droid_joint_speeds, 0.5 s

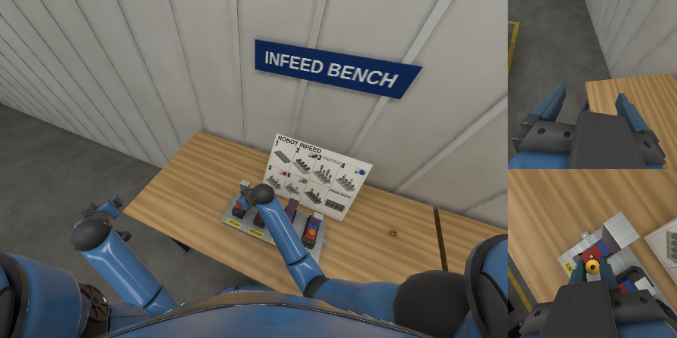R joints -29 3 108 6 -83 -10, 486 32 125, 37 32 -87, 64 -77 -1, 27. L joints 43 -10 138 0 -75 4, 393 508 264, 58 55 -60, 71 -70 5, 94. Torso joints 783. Base. Camera 106 -1 851, 61 -2 -80, -3 -100 0

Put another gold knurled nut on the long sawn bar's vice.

[-0.02, 0.07, -0.18, -0.01, 0.12, -0.03, 1.00, 0.00, 0.01, -0.01, 0.00, 0.00, 0.00, 0.00, 0.000, 0.000, 0.000, 0.000]
